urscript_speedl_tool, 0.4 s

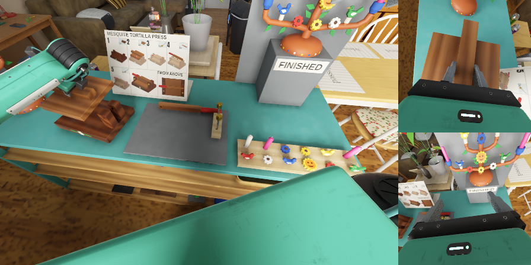R 338 83 403, -4 51 86, 100 5 2, 110. L -492 377 499, -59 75 30, 31 -12 94, 40. Base. Camera 559, 0 80 60, 100 0 0

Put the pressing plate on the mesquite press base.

speedl(in_tool([0.000, 0.000, 0.000, 0.00, 0.00, 0.00]), a=5) # right
rq_move(0) # right
speedl(in_tool([-0.027, 0.005, 0.026, 0.01, 0.01, 0.01]), a=5) # left
rq_move(186) # left
set_base([0.000, 0.000, 0.000])
